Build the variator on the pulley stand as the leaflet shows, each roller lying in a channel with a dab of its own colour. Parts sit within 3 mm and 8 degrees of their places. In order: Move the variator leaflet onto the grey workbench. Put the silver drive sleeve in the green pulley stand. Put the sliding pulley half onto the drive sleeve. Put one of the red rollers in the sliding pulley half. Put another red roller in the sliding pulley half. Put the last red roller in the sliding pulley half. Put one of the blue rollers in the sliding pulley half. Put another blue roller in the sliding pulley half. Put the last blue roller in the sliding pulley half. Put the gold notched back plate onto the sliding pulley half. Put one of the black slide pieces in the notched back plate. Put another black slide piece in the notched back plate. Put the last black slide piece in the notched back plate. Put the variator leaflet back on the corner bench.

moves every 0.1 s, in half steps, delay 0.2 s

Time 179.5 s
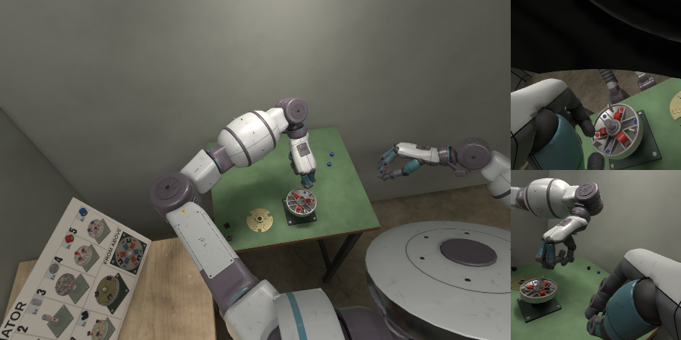C554 R610711395452586485430472566000t520551652i530565655m506564654e735689308 L540725403511599503456502590014t524466634i526418636m509446593e447681353

L448516595512464484500e480516479
Ri500497499 L446520594514464483500e480518479
Rt501502499 L448524593516464483500e484522482
L448526593518464486500e486520482
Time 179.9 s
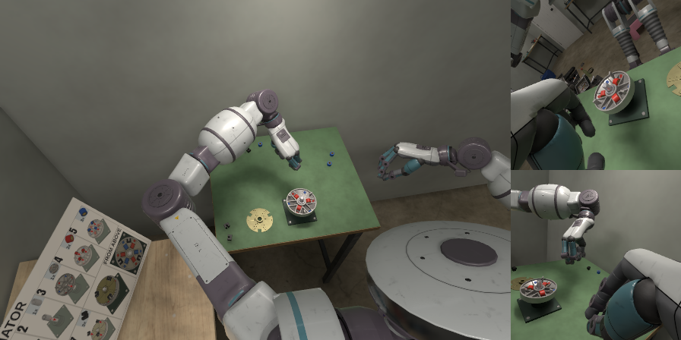C554 R610711395452586485430472566000t520551653i530565655m506564654e735689308 L529728423521597513436503577014t524466634i526418636m509446593e443684349

L450528591518462486500e488524483
L450534591520462486500e488528481
L451538587522462486500e488530481
L455540582523464489500
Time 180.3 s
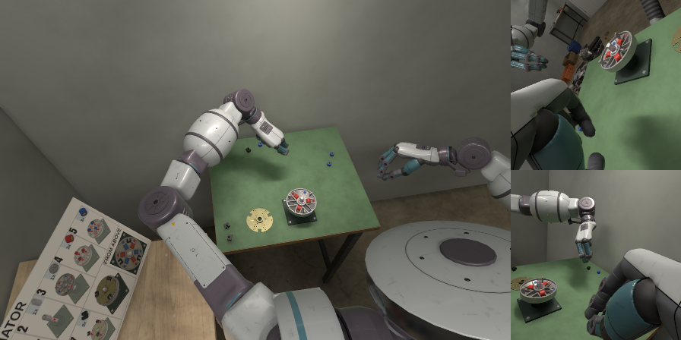C554 R610711395452586485430472566000t520551653i530565655m505564654e735689308 L519732442526592528419505559014t524466634i526418636m509446593e440688346

L461542573521466490500
L470542559518470494500
L480544545515476495500
L492540527511486498500
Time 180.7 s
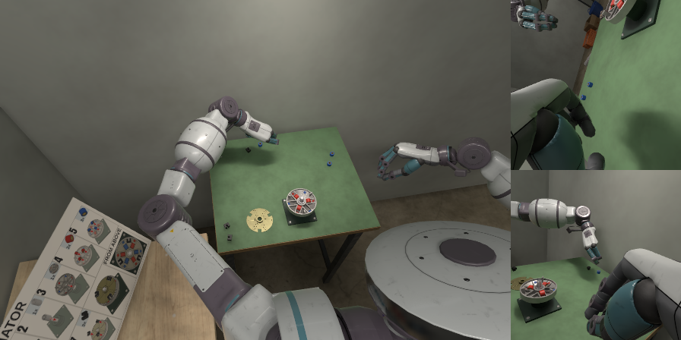C554 R610711395452586485430472566000t520551653i530565655m505564654e735689308 L509740459524585546408505538014t524466634i526418636m509446593e439694343

L497534514506492499500
L501522504
L502510500e498500498
Le498494500
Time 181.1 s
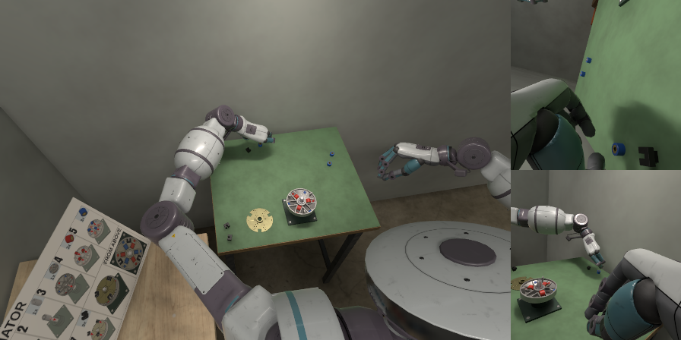C554 R610711395452586485430472566000t520551653i530565655m505564654e735689308 L506748466519582554404505527014t524466634i526418636m509446593e440699341

hold
hold
L498508498t500499499i500501499
L497518497t500496499i501504499m500500498
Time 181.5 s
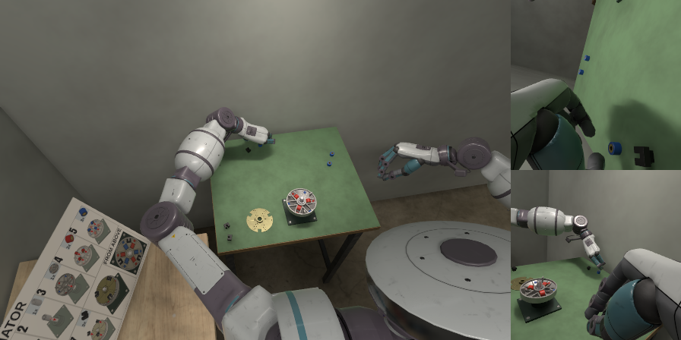C554 R610711395452586485430472566000t520551653i530565655m505564654e735689308 L506749466519581555404505526014t524466634i526418636m509446593e439699341

L497524497t500499500i500501500m499500500
L498524498t500497499i500503499m500500498
L500520498t501494498i501505498m500500496
L500518500i501506498
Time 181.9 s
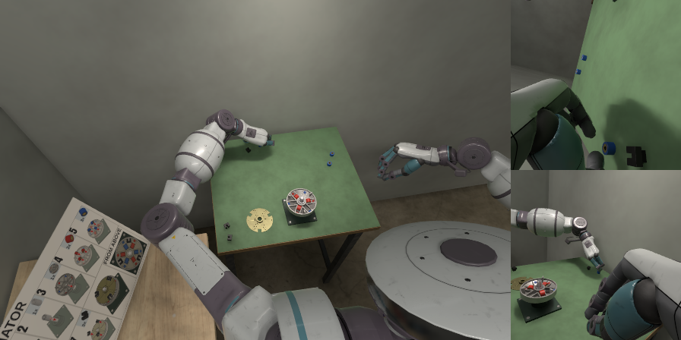C554 R610711395452586485430472566000t520551653i530565655m505564654e735689308 L505752466519581555404505526010t524463633i526420635m509446592e440701341

L500512500t500503501i500499501m500500502
L500510500t499505502i499496502
hold
hold
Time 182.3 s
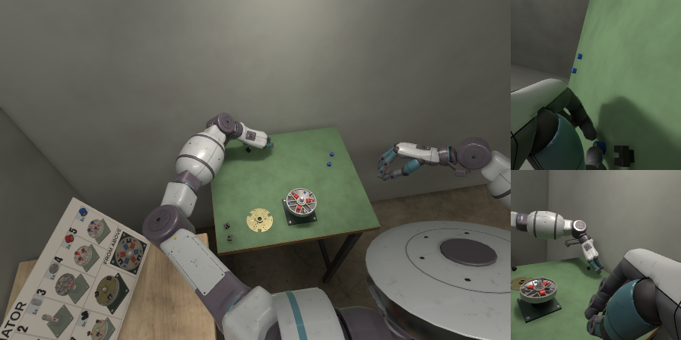C554 R610711395452586485430472566000t520551653i530565655m505564654e735689308 L505755466519581555404505526004t525459631i527424633m509446589e440703340

hold
L500502500t500498500i500502500
Lt500494500i501505500
L502502500
Li501505500
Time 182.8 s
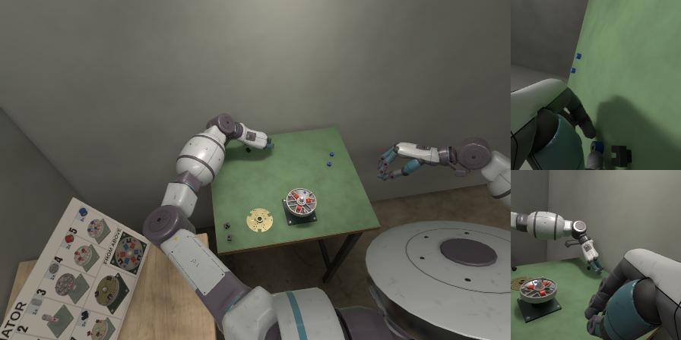C554 R610711395452586485430472566000t520551653i530565655m505564654e735689308 L505756466519581555404505526010t524463633i526421635m509446593e440703340

Lt500498500i500505500
Lt500498500i500505500
Lt500501499i500501499
Lt501499498i501502498m500500497
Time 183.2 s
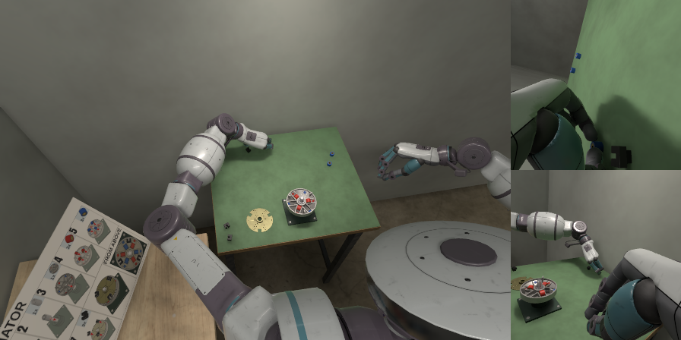C554 R610711395452586485430472566000t520551653i530565655m505564654e735689308 L506756466519581555404505526003t524459634i527426636m509446593e441703340

Lm500501496
Lt500496499i500503499
Lm500500496
Lm500500496
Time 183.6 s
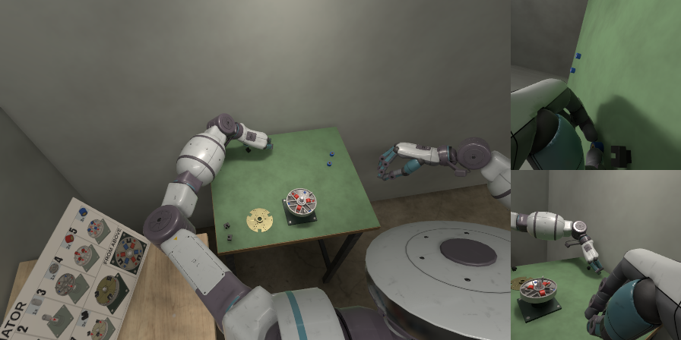C554 R610711395452586485430472566000t520551653i530565655m505564654e735689308 L505756466519581555404505526003t525460633i527427635m509446589e440703340

hold
Lm500499497
hold
hold
L500492498498498500500
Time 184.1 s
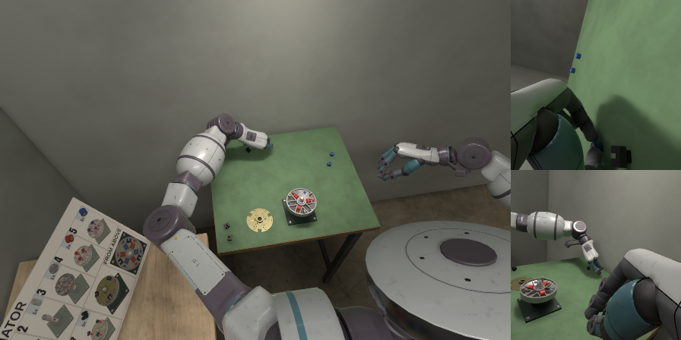C554 R610711395452586485430472566000t520551653i530565655m505564654e735689308 L505756466519581555404505526003t524459633i527427636m509446584e440703340

L501484496496498499500
L501478496492496500500
L503476495488492499500e496476507
L505476495482490498500
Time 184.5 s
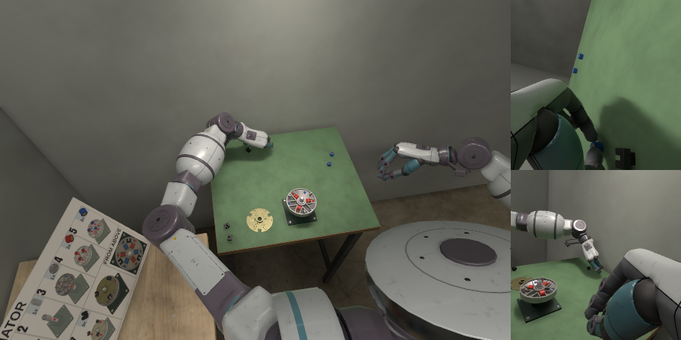C554 R610711395452586485430472566000t520551653i530565655m505564654e735689308 L506754465519582554403505525003t524459633i527427636m509445584e440702340

L506478493479488495500
L506484491475488494500
L509484490473486494500
L511486488469482491500
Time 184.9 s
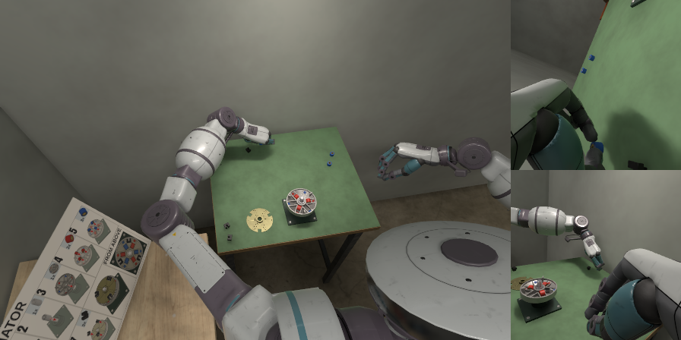C554 R610711395452586485430472566000t520551653i530565655m505564654e735689308 L506750463517588544402510517003t524459633i527427636m509445584e440698342

L511488486468480489500
L512488482464476486500e499490504
L515492479462474485500e496492499
L518496475461470483500e491498494
